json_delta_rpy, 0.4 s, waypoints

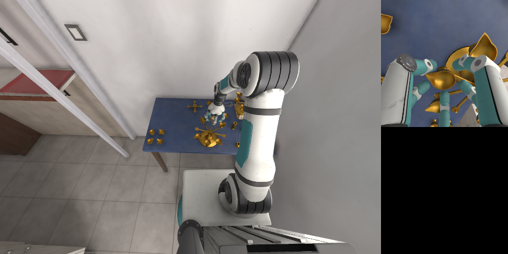R 551 16 126, -8 4 -100, -75 66 9, 53, tips 0 -34 146, 33 -11 146, 20 27 147, -20 28 146, -33 -11 147. Base. Camera 13 186 846, 55 -1 -84, -1 -100 0

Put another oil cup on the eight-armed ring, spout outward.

{"arm": {"position": {"x": 15.3, "y": -5.4, "z": 31.7}, "rotation": {"roll": -0.8, "pitch": -0.5, "yaw": -7.1}, "grip": 0.45, "thumb": {"thumb_x": 0.0, "thumb_y": -9.7, "thumb_z": 0.0}, "index": {"index_x": 7.7, "index_y": -2.6, "index_z": 0.0}, "middle": {"middle_x": 6.2, "middle_y": 8.0, "middle_z": 0.0}, "ring": {"ring_x": -5.2, "ring_y": 6.7, "ring_z": 0.0}, "little": {"little_x": -8.6, "little_y": -2.8, "little_z": 0.0}}, "base": {"forward": 0.0, "left": -0.1, "turn_left": 0.0}}
